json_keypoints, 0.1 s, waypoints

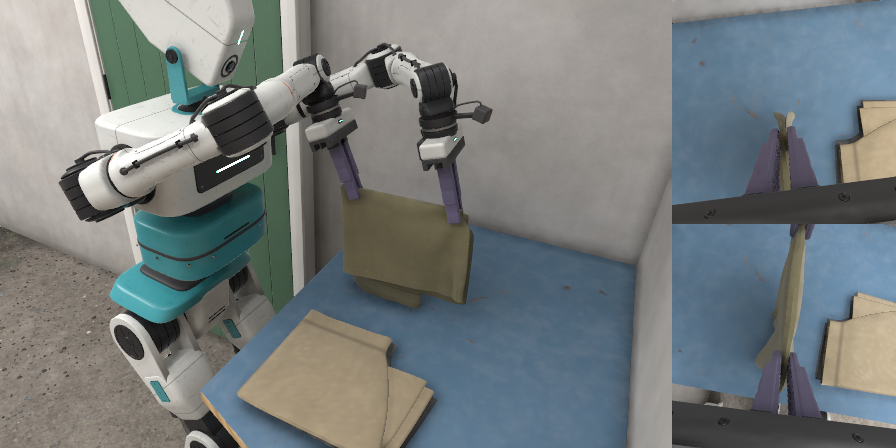R 352 143 1063, 40 3 -92, 8 -100 1, 9. L 566 162 1061, 28 2 -96, 9 -100 0, 11. Base. Camera 802 -699 1533, -44 75 -50, 86 51 1
{"right": {"points": [304.8, 140.0, 1173.6, 351.0, 157.8, 1063.3, 353.5, 128.5, 1063.5]}, "left": {"points": [531.9, 158.9, 1175.6, 567.2, 146.2, 1060.6, 564.5, 177.1, 1060.5]}, "base": [0.0, 0.0, 0.000]}

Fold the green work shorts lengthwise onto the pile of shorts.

{"right": {"points": [304.5, 139.4, 1173.9, 350.8, 156.2, 1063.7, 353.0, 129.1, 1063.8]}, "left": {"points": [531.6, 158.6, 1176.2, 566.9, 146.5, 1061.2, 564.6, 175.6, 1061.1]}}
